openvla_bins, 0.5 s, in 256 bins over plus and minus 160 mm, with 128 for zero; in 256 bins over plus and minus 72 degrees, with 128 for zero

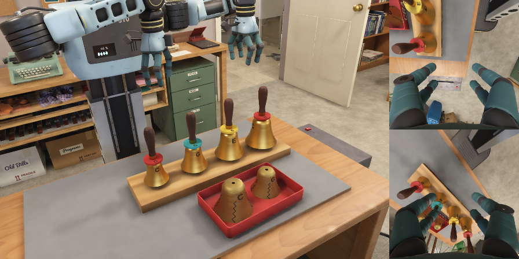R -105 -155 887, 7 87 49, 22 -49 84, 63, tips 18 -39 131, 19 39 131, -19 40 131, -19 -40 131. L 167 -243 1006, 6 87 49, -52 -39 76, 63, tips 19 40 131, 19 -40 131, -19 -40 131, -19 39 131. Base. Camera 599, -6 -87 -49

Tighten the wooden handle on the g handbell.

128 128 129 128 128 128 144 128 128 128 128 128 128 128 128 128 128 128 128 128 128 128 128 128 128 146 128 128 128 128 128 128 128 128 128 128 128 128 128 128 128
